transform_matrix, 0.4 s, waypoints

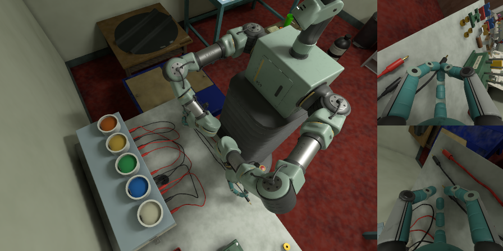R 377 -198 842, 7 -76 -65, -6 64 -76, 19, tips 0 -18 147, 15 9 146, -15 9 146. L 365 284 864, -3 75 -66, -3 66 75, 2, tips 0 8 145, 9 -3 146, -9 -3 146. Base. Camera 678 296 1788, -26 -40 -88, -86 51 2
right matrix: -0.996 -0.057 0.066 0.377 -0.087 0.643 -0.761 -0.198 0.001 -0.764 -0.645 0.842; gripper: 0.019; thumb: 0.000 -0.018 0.147; index: 0.015 0.009 0.146; middle: -0.015 0.009 0.146
left matrix: -0.999 -0.026 -0.032 0.365 -0.041 0.661 0.749 0.284 0.002 0.750 -0.662 0.864; gripper: 0.002; thumb: 0.000 0.008 0.145; index: 0.009 -0.003 0.146; middle: -0.009 -0.003 0.146
base: 0.000 0.000 0.000

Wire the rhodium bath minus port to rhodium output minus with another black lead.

right matrix: -0.997 -0.051 0.060 0.381 -0.079 0.641 -0.764 -0.200 0.001 -0.766 -0.643 0.822; gripper: 0.020; index: 0.015 0.009 0.147; middle: -0.016 0.009 0.146
left matrix: -0.991 0.093 0.100 0.374 0.137 0.656 0.742 0.281 0.003 0.749 -0.663 0.862; gripper: 0.000; thumb: 0.000 0.006 0.145; index: 0.003 -0.001 0.144; middle: -0.003 -0.002 0.143
